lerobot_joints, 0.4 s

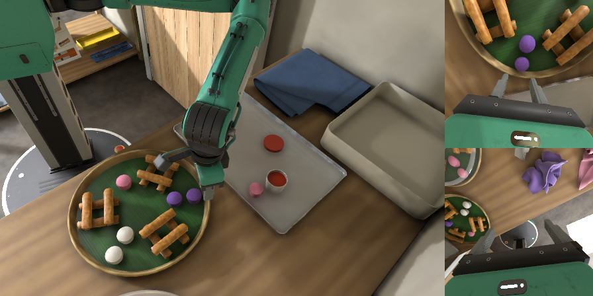R joints 108 31 -91 98 -74 96 -112, 568 -107 1052, 0 0 -100, 0 -100 0, 110. L joints 93 66 -103 106 89 -80 -56, 546 384 845, 0 0 -100, -99 12 0, 47. Torso joints 550. Base. Camera 889 240 1475, -54 28 -79, 38 92 6
{"right_j1.pos": 107.7, "right_j2.pos": 31.2, "right_j3.pos": -90.6, "right_j4.pos": 98.1, "right_j5.pos": -73.9, "right_j6.pos": 96.2, "right_j7.pos": -112.3, "right_grip.pos": 100, "left_j1.pos": 93.5, "left_j2.pos": 65.7, "left_j3.pos": -102.5, "left_j4.pos": 106.5, "left_j5.pos": 88.6, "left_j6.pos": -80.5, "left_j7.pos": -56.0, "left_grip.pos": 43, "t1.pos": 550.0, "forward.pos": 0.0, "left.pos": 0.0, "turn_left.pos": 0.0}

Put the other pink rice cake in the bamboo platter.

{"right_j1.pos": 107.7, "right_j2.pos": 31.2, "right_j3.pos": -90.6, "right_j4.pos": 98.0, "right_j5.pos": -73.9, "right_j6.pos": 96.3, "right_j7.pos": -112.4, "right_grip.pos": 100, "left_j1.pos": 95.1, "left_j2.pos": 70.0, "left_j3.pos": -103.3, "left_j4.pos": 96.3, "left_j5.pos": 91.2, "left_j6.pos": -80.8, "left_j7.pos": -70.7, "left_grip.pos": 43, "t1.pos": 549.5, "forward.pos": 0.0, "left.pos": 0.0, "turn_left.pos": 0.0}
